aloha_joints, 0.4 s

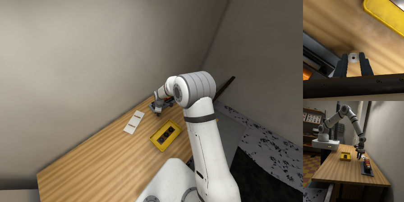R joints -60 46 97 0 37 -64, 344 488 927, 0 -1 -100, -83 -56 1, 24. Torso joints 606. Base. Head 45 50. Camera -22 204 1633, 46 45 -77, 71 -71 0
[-1.045, 0.810, 1.693, 0.000, 0.647, -1.123, 0.22, 0.606, 0.000, 0.000, 0.000, 0.783, 0.871]

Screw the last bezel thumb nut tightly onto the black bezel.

[-1.052, 0.771, 1.560, -0.007, 0.817, -1.816, 0.17, 0.606, 0.000, 0.000, 0.000, 0.782, 0.871]
